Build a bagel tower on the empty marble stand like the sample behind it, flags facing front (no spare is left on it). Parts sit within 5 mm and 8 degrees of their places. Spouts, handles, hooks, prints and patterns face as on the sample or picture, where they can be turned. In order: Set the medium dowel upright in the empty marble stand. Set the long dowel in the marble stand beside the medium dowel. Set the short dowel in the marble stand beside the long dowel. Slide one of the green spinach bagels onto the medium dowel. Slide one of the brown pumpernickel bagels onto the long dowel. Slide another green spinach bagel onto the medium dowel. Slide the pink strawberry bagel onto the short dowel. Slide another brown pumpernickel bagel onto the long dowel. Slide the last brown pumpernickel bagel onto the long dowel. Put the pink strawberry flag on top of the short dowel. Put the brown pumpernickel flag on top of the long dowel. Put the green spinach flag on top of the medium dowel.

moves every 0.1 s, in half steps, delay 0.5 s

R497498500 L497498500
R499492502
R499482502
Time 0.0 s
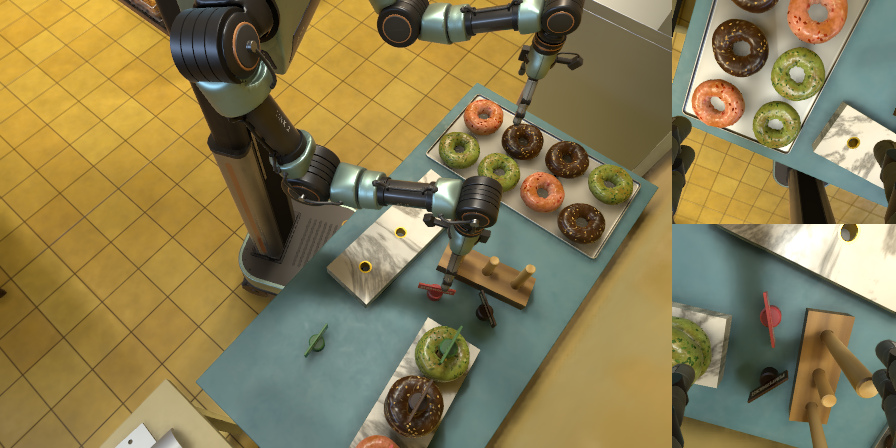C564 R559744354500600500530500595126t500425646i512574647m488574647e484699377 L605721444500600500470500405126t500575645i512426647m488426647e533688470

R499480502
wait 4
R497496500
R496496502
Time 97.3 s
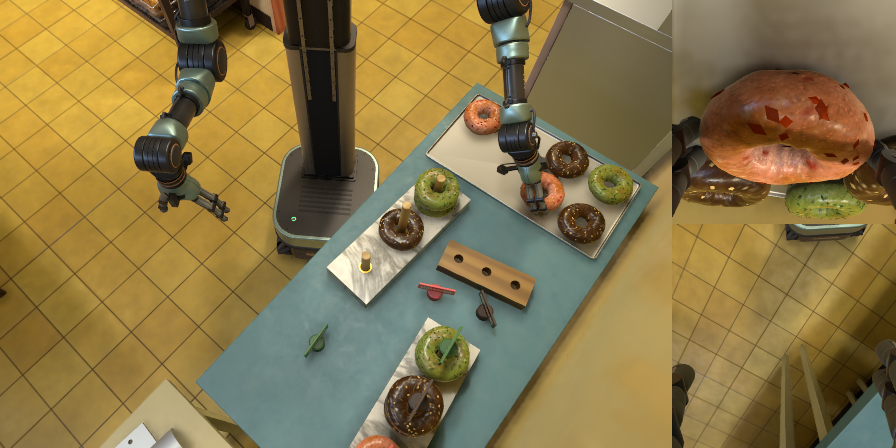C564 R411752386500600500599500490126t500425646i512574647m488574647e419710464 L634789419553584486526500597111t500565645i512436647m488437647e592694491

Lt500493502i500505501m500501501
L499492502m500501501
L499474502t500494501i500504501m500504501
L496452499t500496500
L488434496500504500500i500505500
L470428490500512500500
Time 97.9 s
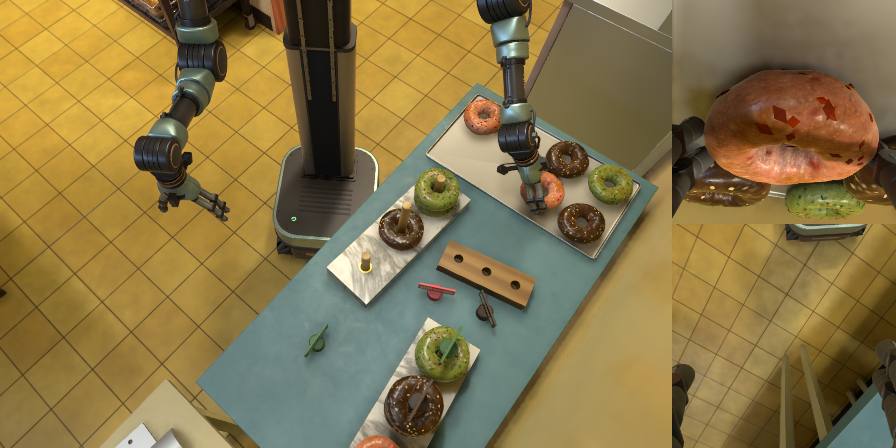C564 R411752386500600500599500490126t500425646i512574647m488574647e419710464 L634789419553584486526500597108t500564646i512437647m488440647e592694491

L439432478500524500500
L413440466500534500500
L402444461500538500500t500495501i500504501m500503500
L401446460500540500500
L404448459500540500500
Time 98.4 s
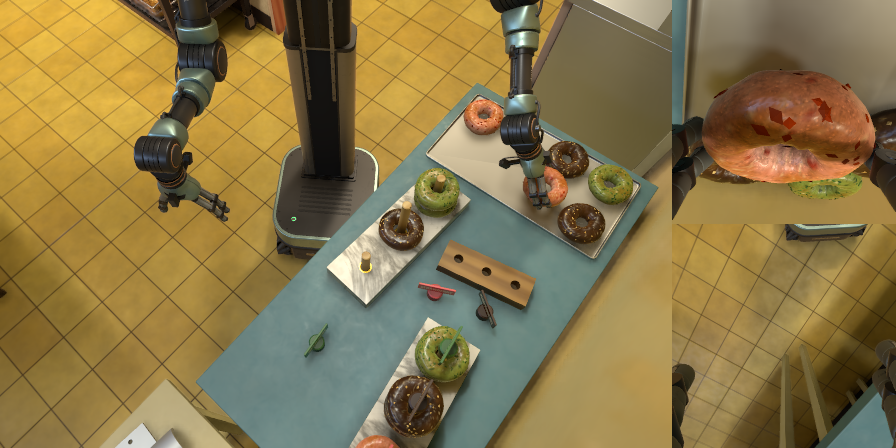C564 R411752386500600500599500490126t500425646i512574647m488574647e419710464 L632778417552584484529500596106t500563646i512438647m488441647e600685493

L405448460500540500500
L404446459500540500500
L402446461500538500500
L401446460499538502500
L401446460499540502500
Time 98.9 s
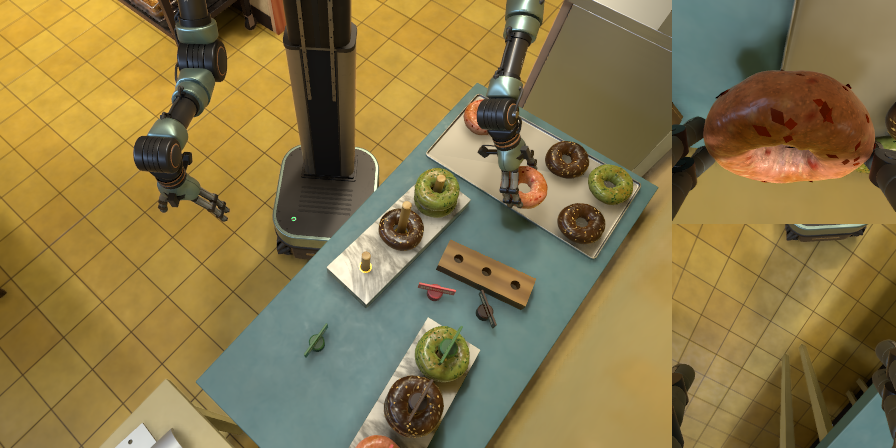C564 R411752386500600500599500490126t500425646i512574647m488574647e418710464 L606763406543584467561500579105t500563646i512439647m488442647e602681495

L405448460500540500500
L404448459500540500500
L402448458500540500500
L401452460497540500500
L401464460497540500500
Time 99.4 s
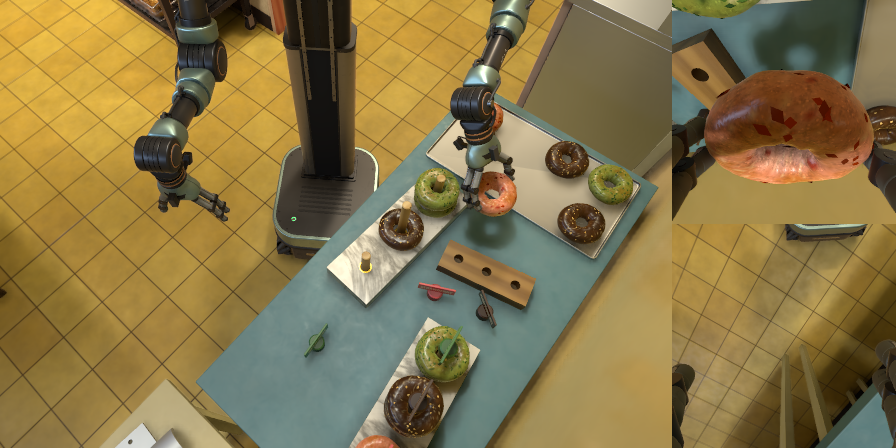C564 R411752386500600500599500490126t500425646i512574647m488574647e419710464 L581749395529584454585500553104t500562646i512439647m488442647e596689495

L402476458500540500500
L402488458500540500500
L400494457500542500500
L400498457500542500500
L400502457500542500500
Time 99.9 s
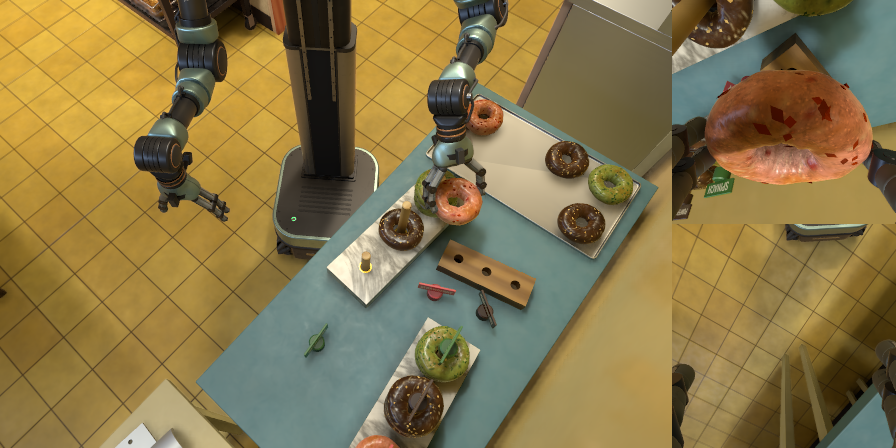C564 R411752386500600500599500490126t500425646i512574647m488574647e419710464 L558739385513584447597500524104t500562646i512439647m488443647e577705489

L407522461500538500500t500496500i500504501m500503500
L414544465499536502500
L428568470497530500500
L443578476497524500500t500495500i500505500m500503500
L459566485500518500500
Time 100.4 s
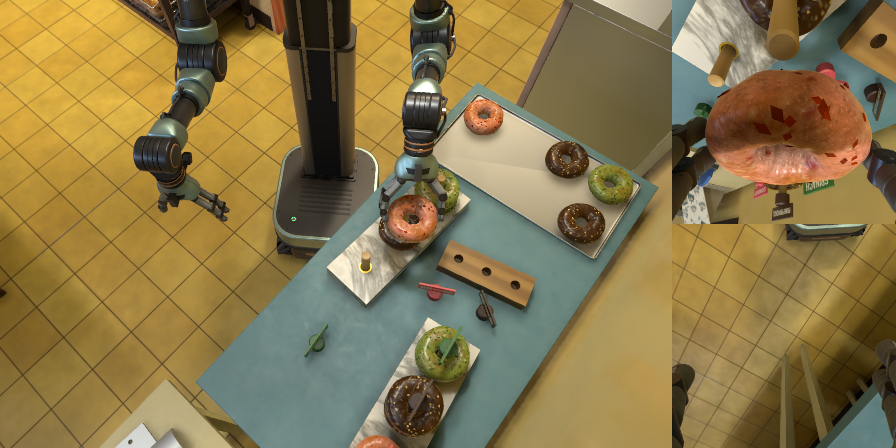C564 R411752386500600500599500490126t500425646i512574647m488574647e419710464 L533738373494584446599500489103t500561646i512439647m488443647e548715479

L473542490500512500500
L487520498
hold
L502498504
hold
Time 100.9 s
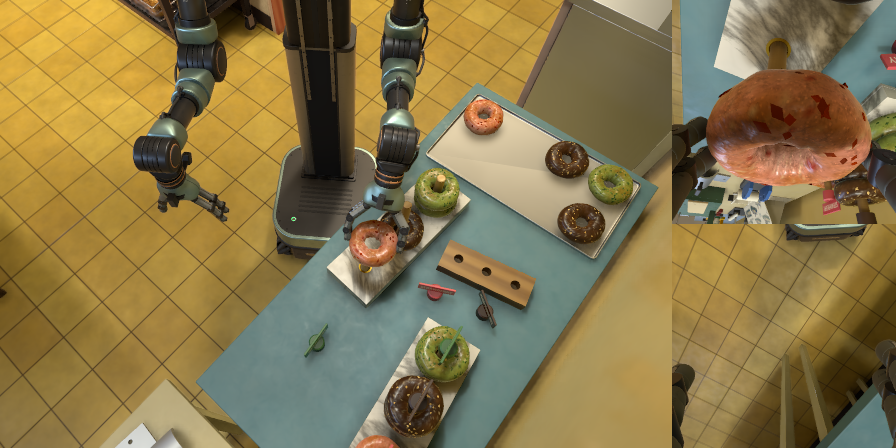C564 R411752386500600500599500490126t500425646i512574647m488574647e419710464 L515754365481584449594500465102t500561645i512440647m488444647e534715474

hold
hold
L502498501t500494501i500505501m500504500
hold
L502498501
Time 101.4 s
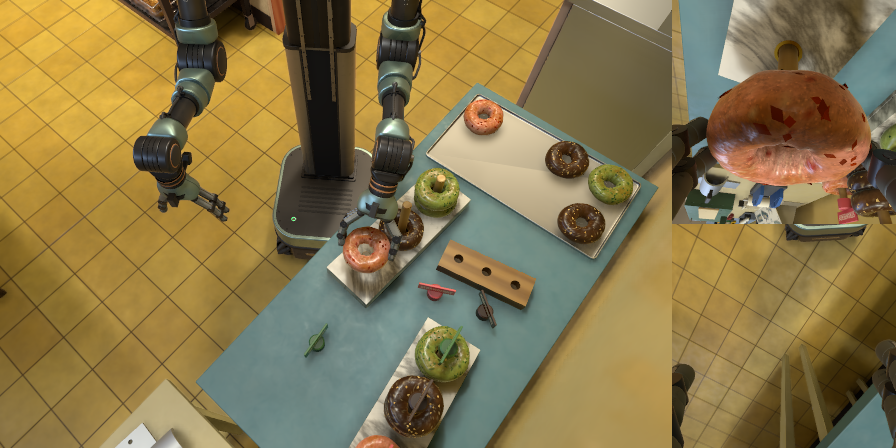C564 R411752386500600500599500490126t500425646i512574647m488574647e419710464 L513757364479584449593500462101t500560645i512441647m488444647e533715473

hold
hold
L500514503501502498500
L499532504503502500500
L499548504503500500500
L499552504
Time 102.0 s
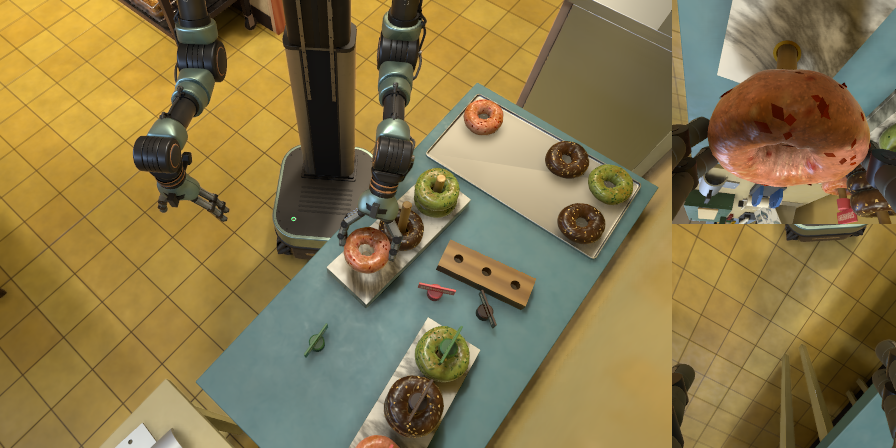C564 R411752386500600500599500490126t500425646i512574647m488574647e419710464 L514757364479584450593500462100t500560645i512441647m488445647e533715473

L499558504
L500560503
L500554503
L500546503
L500534503
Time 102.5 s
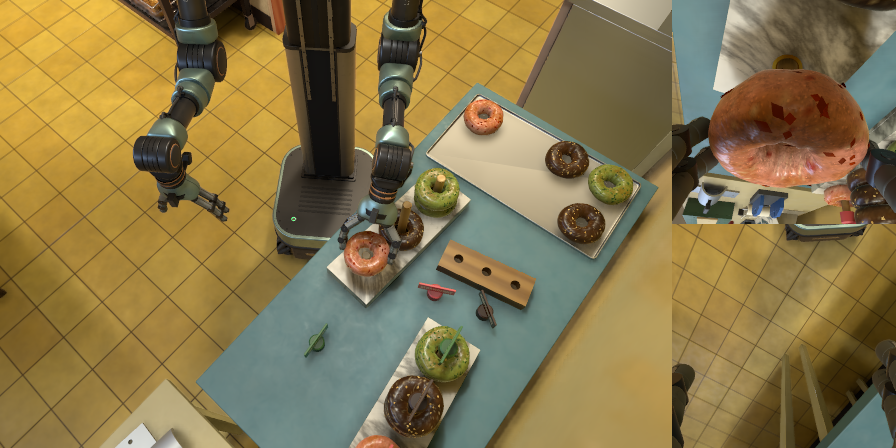C564 R411752386500600500599500490126t500425646i512574647m488574647e419710464 L513766364480585451592500462099t500559646i512441647m488445647e533715473

L502522501
L500510503
hold
hold
hold
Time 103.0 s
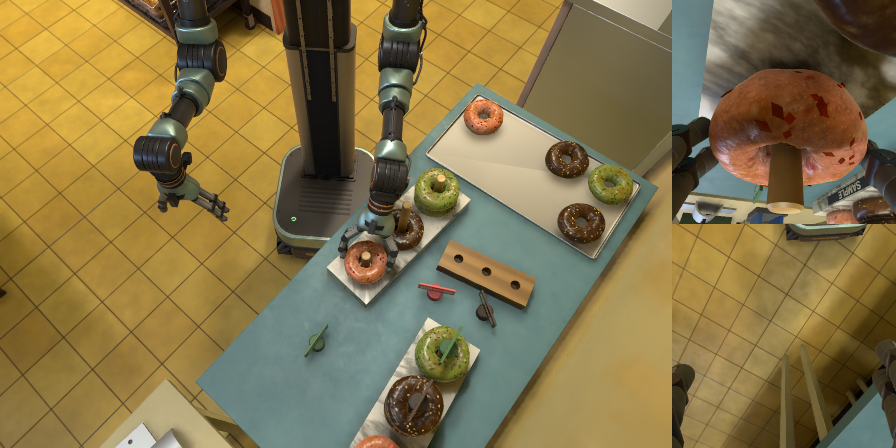C564 R411752386500600500599500490126t500425646i512574647m488574647e419710464 L513780365480585451592500462099t500559646i512442647m488445647e534715471

hold
Li500505500
Lt500498500i500503500m500502500
Lt500501500i500499500m500499500
Lt500502500i500498500m500498500
Lt500503500i500497500m500497500
Lt500504500i500496500m500496500
Lt500507500i500492500m500489500
Lt500509500i500490500m500488500
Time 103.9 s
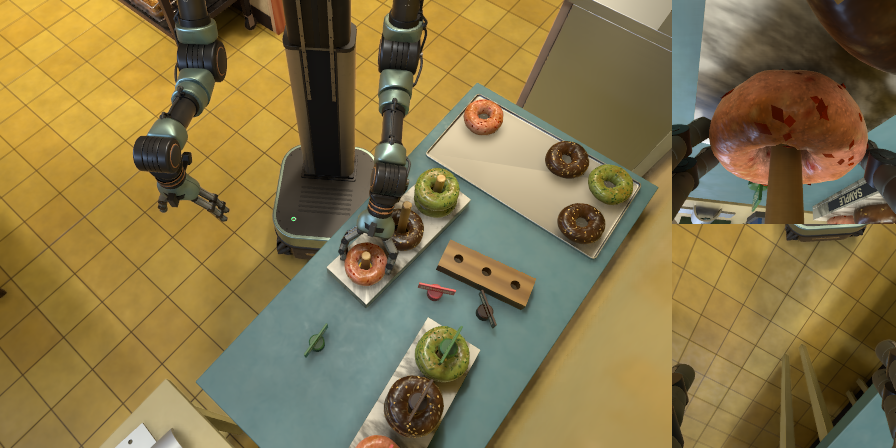C564 R411752386500600500599500490126t500425646i512574647m488574647e419710464 L513781365480585451592500462103t500562646i512440647m488443647e534715471

Lt500507500i500493500m500490500
Lm500495500
L500498500
hold
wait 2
L500498503
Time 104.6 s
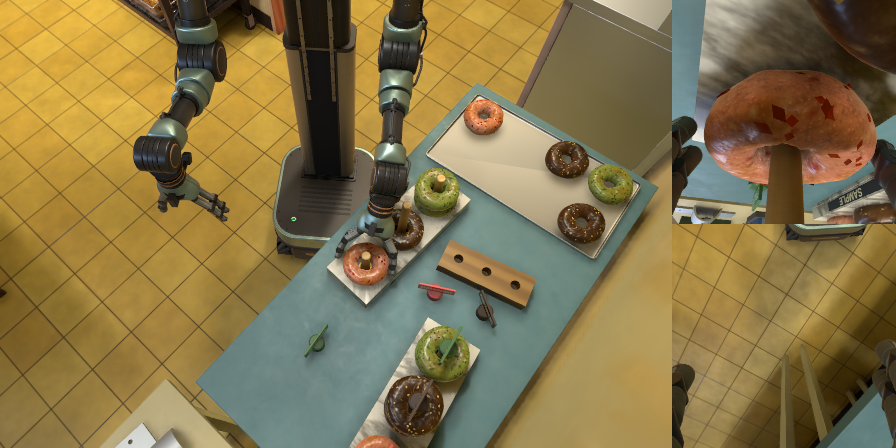C564 R411752386500600500599500490126t500425646i512574647m488574647e419710464 L513781365480585451592500462124t500571645i512429647m488430647e534715471

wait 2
L504480508t500504500i500497500m500496500
L507460515
L508432523
L513410527500498500500
L532404524500492500500
L555410520500484500500
L577422520500478500500
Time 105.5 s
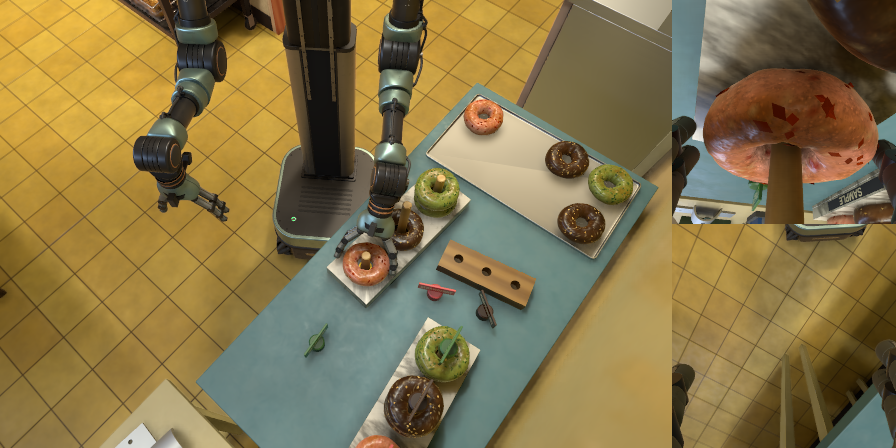C564 R411752386500600500599500490126t500425646i512574647m488574647e419710464 L514779365480585451592500462126t500574645i512427647m488427647e534715473

L592436523500472500500
L601442524500468500500
L603442526500468500500
L600446526500468500500
L604452527500466500500
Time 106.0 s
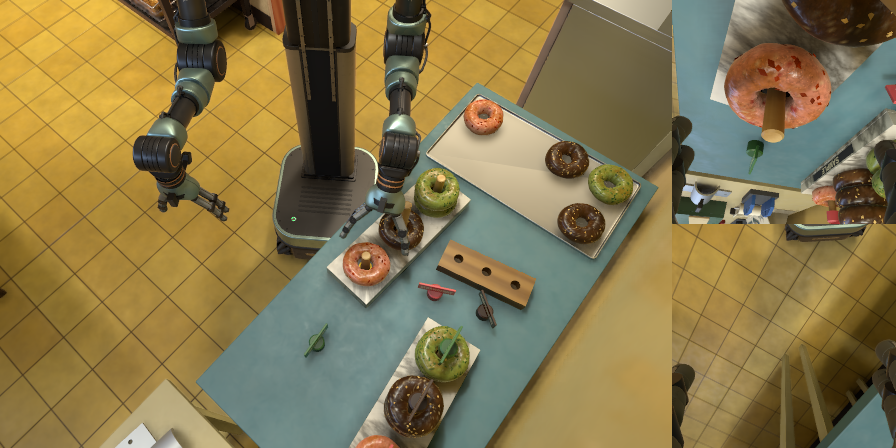C564 R411752386500600500599500490126t500425646i512574647m488574647e419710464 L522757371484585449595500469126t500576645i512426647m488425647e542715480

L604476527500466500500
L610498526498466499500
L612520527498464499500
L607530526500464500500
L606536528500466500500
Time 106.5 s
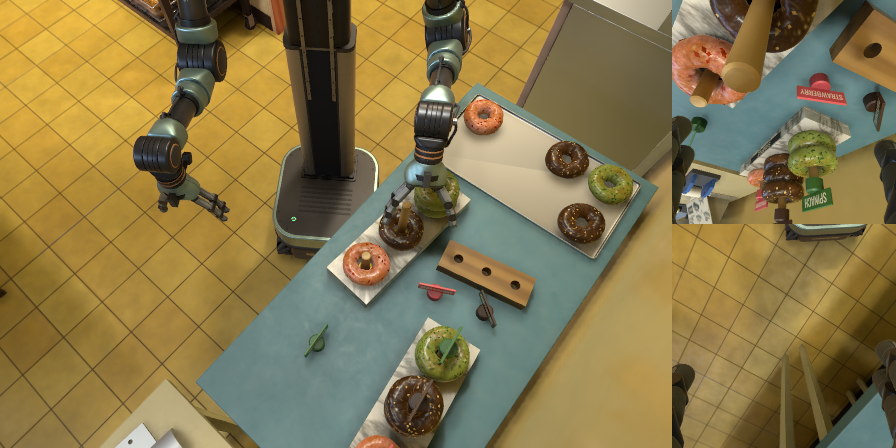C564 R411752386500600500599500490126t500425646i512574647m488574647e419710464 L548743377498585447600500496126t500576645i512426647m488425647e573708484

L606538528498466499500
L607540526498466499500
L607538526500466500500
L606538528500466500500
L604538527498466499500
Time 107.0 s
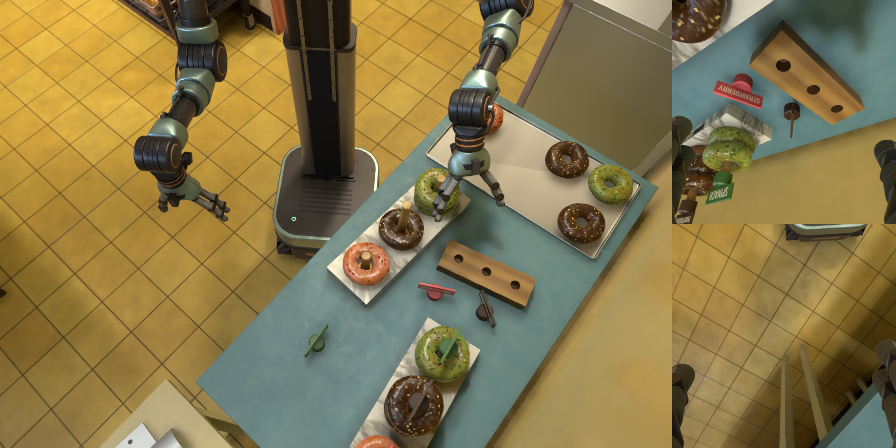C564 R411752386500600500599500490126t500425646i512574647m488574647e419710464 L576746383514585449596500527126t500576645i512426647m488425647e598688488

L606538528500464497500
L604536527501466498500
L603536526500466500500
L603536526498466499500
L601536524498466499500
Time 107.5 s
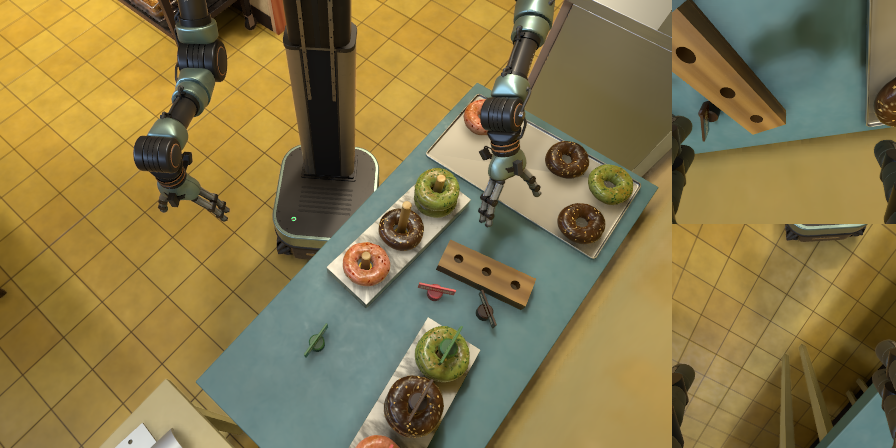C564 R411752386500600500599500490126t500425646i512574647m488574647e419710464 L604757390528584455584501554126t500576645i512426647m488425647e606677488

L598536525500468497500
L577528520501476498500
L555518516500482500500
L526506509
hold
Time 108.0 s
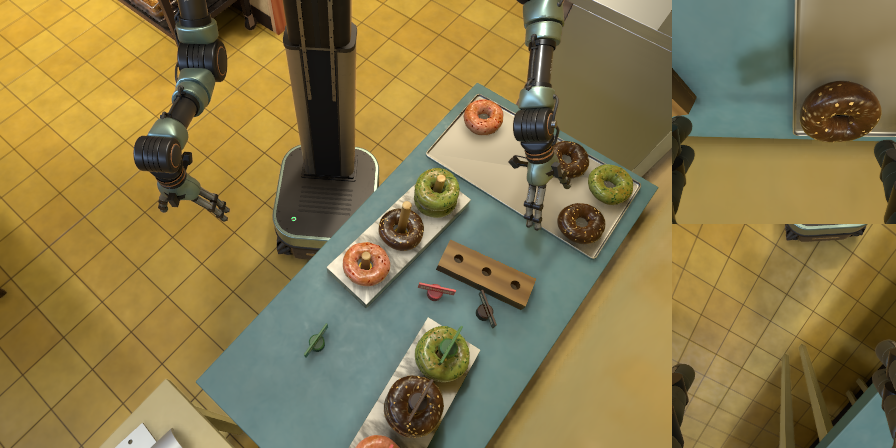C564 R411752386500600500599500490126t500425646i512574647m488574647e419710464 L632767396541584465564500577126t500576645i512426647m488425647e605679486

hold
L499496502
hold
L507502498t500497501i500502501m500502501
L516512492500498497500t500495502i500504501m500504501
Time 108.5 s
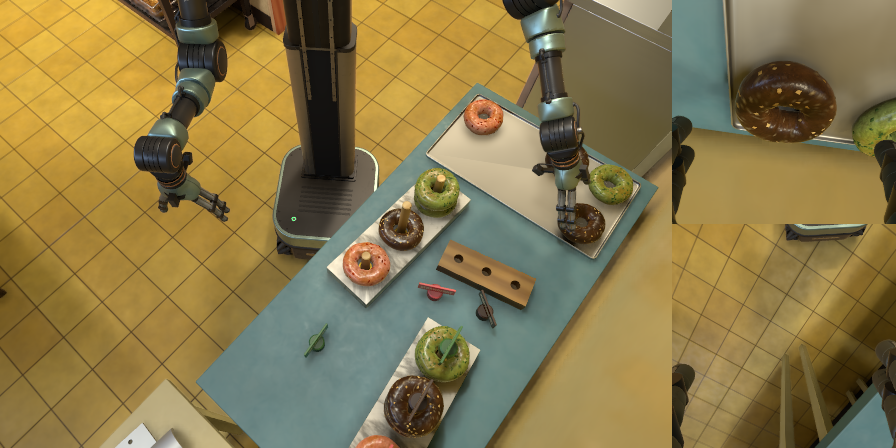C564 R411752386500600500599500490126t500425646i512574647m488574647e418710464 L647773400546584472551501586126t500576645i512426647m488426647e603683483

L529526484t500498500i500501500m500502500
L538540478t500497501i500503501m500503501
L536548482t500497501
L523552489t500501499i500499499m500499499
L510546497i500498499
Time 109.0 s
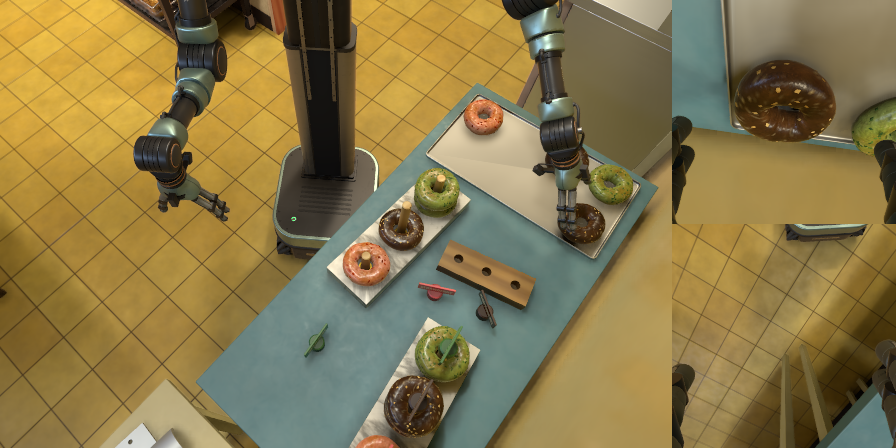C564 R411752386500600500599500490126t500425646i512574647m488574647e418710464 L649773399547584472551500586126t500574646i512427647m488426647e601685481

L500534503
L498520503
hold
hold
hold
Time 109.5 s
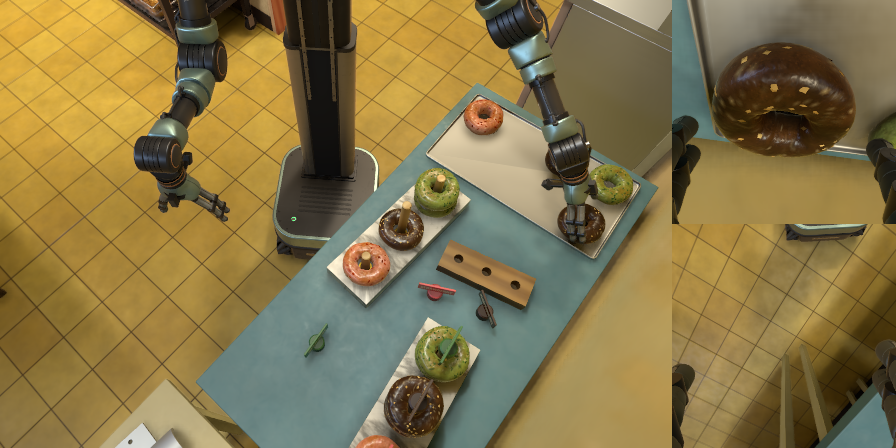C564 R411752386500600500599500490126t500425646i512574647m488574647e419710464 L656785395547584473550500587125t500571647i512430647m488429648e592693467

hold
hold
L496496502
L495496504
hold
L498496503
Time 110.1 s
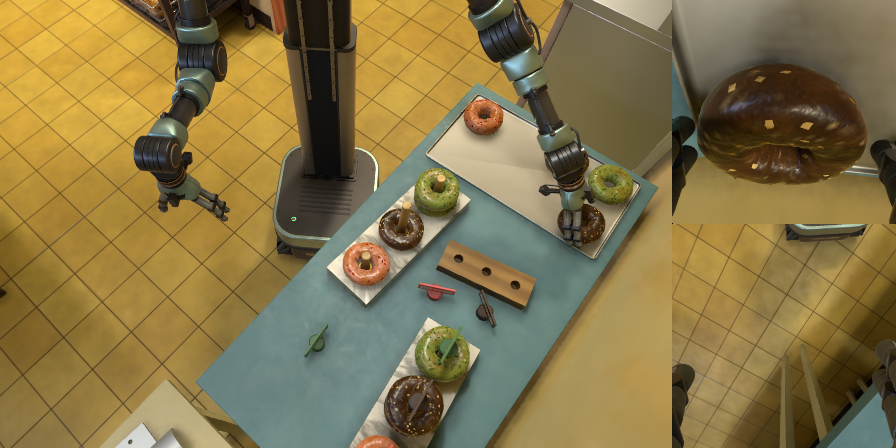C564 R411752386500600500599500490126t500425646i512574647m488574647e419710464 L657789395548584473550500587126t500573645i512428647m488428647e589694463

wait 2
Lt500494500i500504500m500505500
hold
Li500504500m500505500
Lt500497500i500504500m500505500
Li500504500m500505500
Lt500498500i500504500m500505500
Li500504500m500499500
Lt500502500m500499500
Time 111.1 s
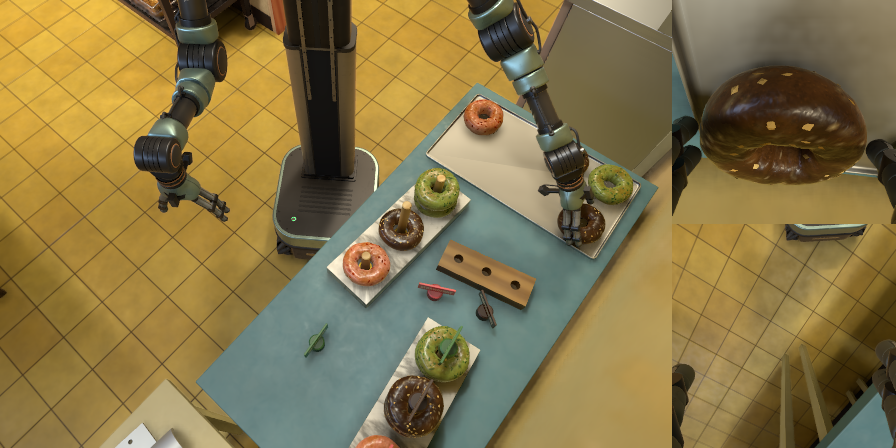C564 R411752386500600500599500490126t500425646i512574647m488574647e419710464 L656789395548584473550500587116t500567646i512434647m488435647e590694464

Lt500499501i500499500m500502501
Lt500495502i500502501m500506501
L499486502t500494501
L499468502
L494446501
L482432501500504500500i500503500
L454434501500510500500
L421440499500516500500
L398448497500522500500
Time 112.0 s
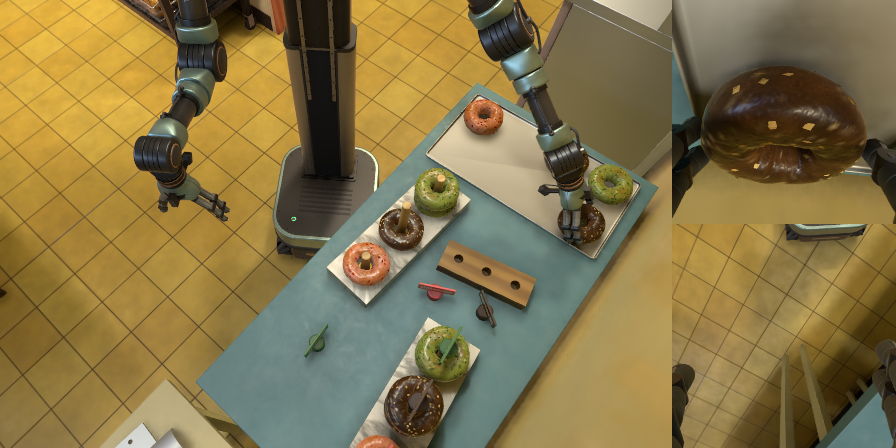C564 R411752386500600500599500490126t500425646i512574647m488574647e419710464 L656788395548584473550500587111t500565646i512437647m488438647e591694466

L392452495500524500500t500495500m500505500
L392454495499524502500
L392454495499524502500
L392454495500524500500
L392454495500524500500
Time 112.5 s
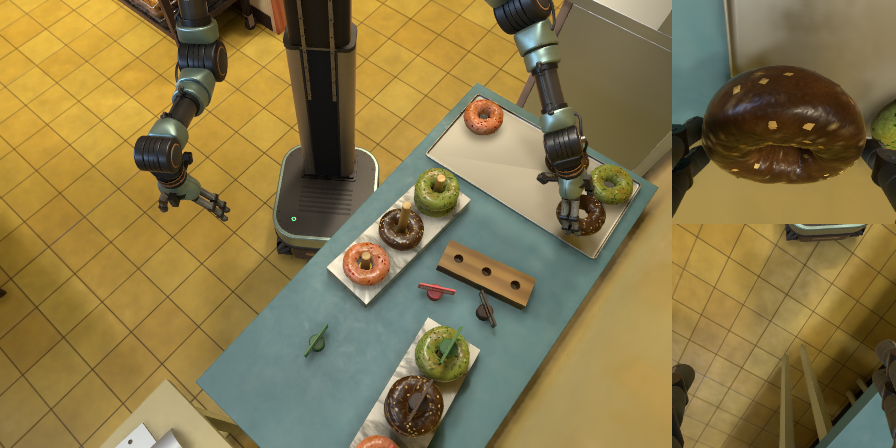C564 R411752386500600500599500490126t500425646i512574647m488574647e418710464 L645773395545584469557499582110t500565646i512438647m488438647e601685482

L389452496500524500500
L392452495500524500500t500495501i500504500m500506501
L392454495500524503500
L391452497500524503500
L394454496500524500500
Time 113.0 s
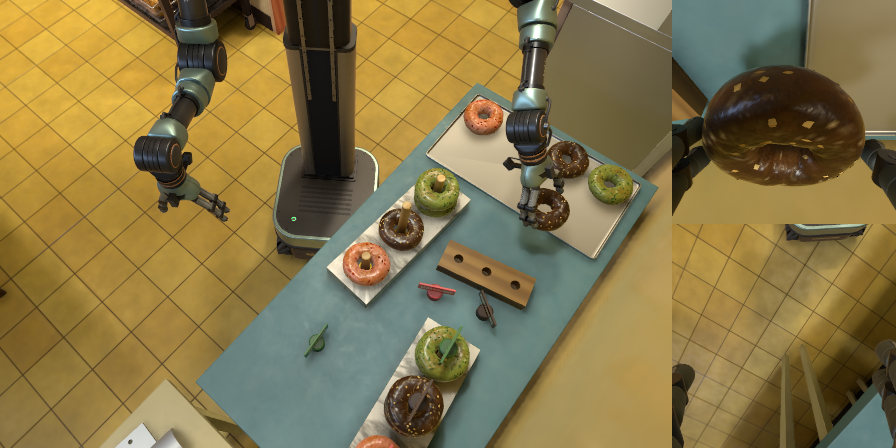C564 R411752386500600500599500490126t500425646i512574647m488574647e419710464 L617762393538584460573499569109t500564645i512438647m488439646e605679488

L394454496500524500500
L392456495500524500500
L391454497500524500500
L389458496500524500500
L389464496499526502500
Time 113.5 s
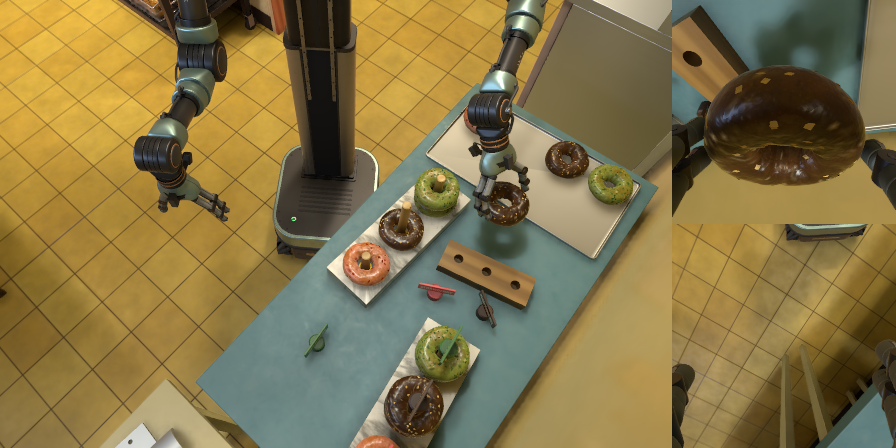C564 R411752386500600500599500490126t500425646i512574647m488574647e419710464 L589751391528584454586500552107t500564645i512440647m488440647e600685491

L386474496499526502500
L388486497500526500500t500494501
L404494496500522500500
L425496497500516500500
L454498499500510500500
